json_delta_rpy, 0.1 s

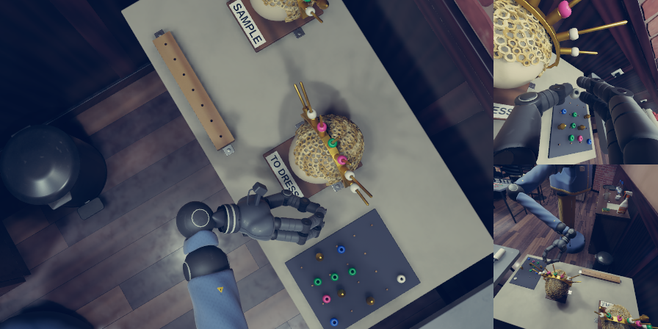R 591 -886 193, 4 -93 -36, -70 -29 66, 8, tips 0 -17 176, 15 10 176, -15 17 178. Base. Camera 575 -757 1520, 9 1 -100, -2 -100 -1

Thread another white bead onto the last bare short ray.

{"arm": {"position": {"x": 12.9, "y": 9.4, "z": 5.9}, "rotation": {"roll": -0.7, "pitch": 1.8, "yaw": 1.1}, "grip": 0.00}}
